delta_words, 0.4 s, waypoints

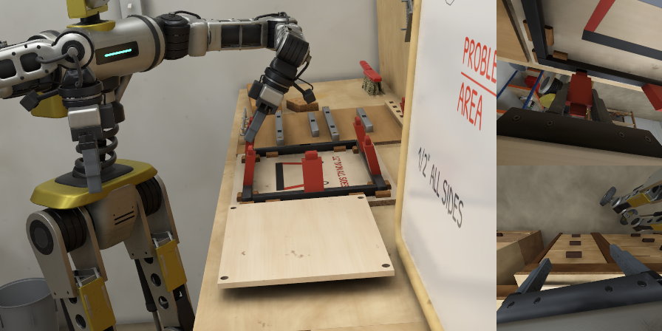R -287 334 1161, 0 100 1, -20 -1 98, 110. L -34 401 1611, -53 85 1, -2 0 -100, 38. Base. Camera 492, -3 28 96, 100 10 0

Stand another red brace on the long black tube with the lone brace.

R right 0 L down 10 tipaway 0 close 10 B500500500
